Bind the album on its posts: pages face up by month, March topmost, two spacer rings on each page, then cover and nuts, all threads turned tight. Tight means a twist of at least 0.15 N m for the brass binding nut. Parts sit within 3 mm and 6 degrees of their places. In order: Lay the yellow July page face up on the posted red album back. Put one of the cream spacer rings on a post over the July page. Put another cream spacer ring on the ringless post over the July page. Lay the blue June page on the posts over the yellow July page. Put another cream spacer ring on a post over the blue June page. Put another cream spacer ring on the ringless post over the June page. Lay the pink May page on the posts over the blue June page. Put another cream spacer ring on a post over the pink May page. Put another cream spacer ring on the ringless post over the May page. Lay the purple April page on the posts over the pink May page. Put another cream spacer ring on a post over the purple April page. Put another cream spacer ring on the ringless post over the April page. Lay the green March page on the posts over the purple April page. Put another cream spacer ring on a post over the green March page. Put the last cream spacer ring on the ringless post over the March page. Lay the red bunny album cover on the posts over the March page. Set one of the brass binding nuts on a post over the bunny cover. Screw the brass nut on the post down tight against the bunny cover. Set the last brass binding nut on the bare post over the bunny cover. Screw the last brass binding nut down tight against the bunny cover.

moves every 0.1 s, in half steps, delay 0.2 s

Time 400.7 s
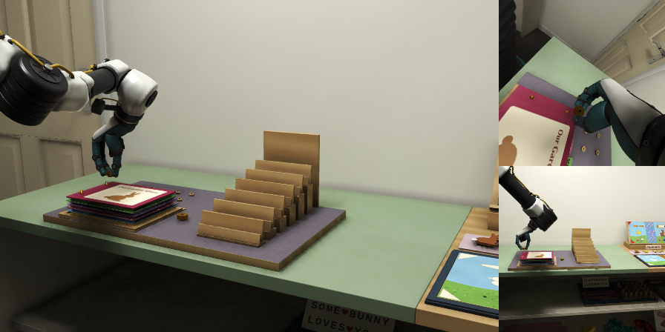C513 R416578572500600500416500554015t515528624i524558625m506558625r490542556l478541551e407522489

hold
hold
R498498499498500499500
hold
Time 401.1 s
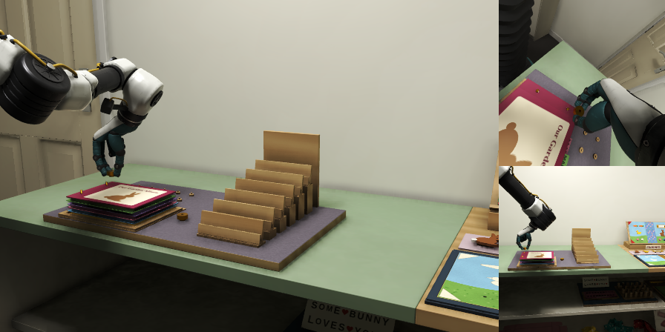C513 R417578571499600500413499549015t515528624i524558625m506558625r490542556l478541551e407522490

hold
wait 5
R497498498
R494498495
R491500488
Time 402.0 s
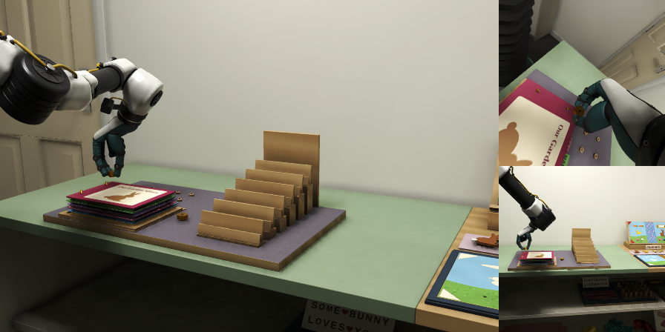C513 R417579571500600500413500549015t515528624i524558625m506558625r490542556l478541551e406522490

R488502483
R488504483
R488504486
R492504491t500512497r500501500
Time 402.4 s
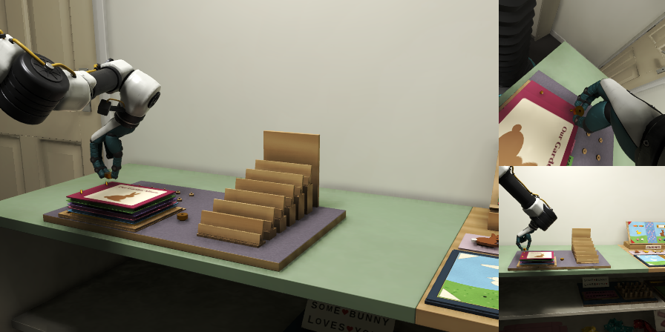C513 R415580568500600500413500549015t515528624i524558625m506558625r490542556l478541551e407521487

R495506496
R497506500
R497506500
R497504500
